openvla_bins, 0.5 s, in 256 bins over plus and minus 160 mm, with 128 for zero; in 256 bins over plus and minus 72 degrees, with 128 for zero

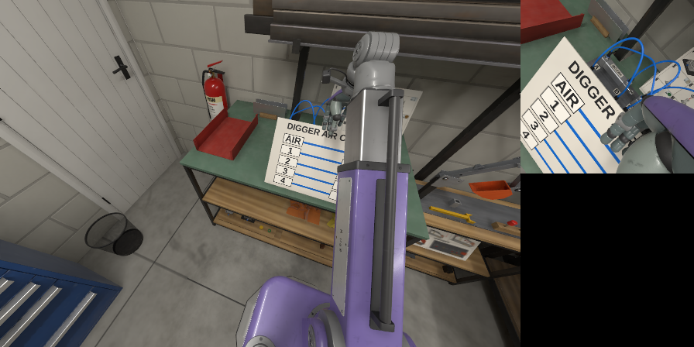R 224 -146 569, -7 85 52, 8 -51 86, 45, tips 15 18 121, 21 77 123, 4 78 123, -12 78 119, -28 79 107. Base. Head 20 50. Camera 1487, 0 -64 -77

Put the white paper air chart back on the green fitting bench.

done
